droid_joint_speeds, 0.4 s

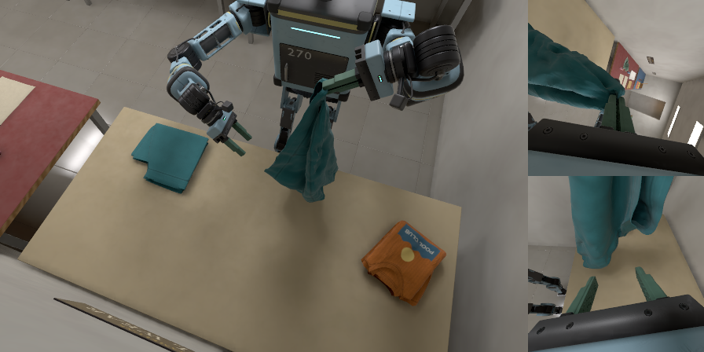R joints 83 37 -57 86 -75 72 -60, 540 -106 370, 12 75 -65, 96 9 28, 67. L joints 112 18 -29 55 96 -98 -120, 534 119 702, 22 -84 -50, 4 -50 87, 3. Torso joints 513. Base. Camera 1038 159 1239, -42 -17 -89, -33 94 -3

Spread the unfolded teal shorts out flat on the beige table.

[-0.17, -0.16, 0.14, -0.37, 0.35, -0.04, -0.05, 0.39, 0.00, 0.00, 0.00, 0.00, 0.00, 0.00, 0.00, 0.98, 0.000, 0.000, 0.000, 0.000]
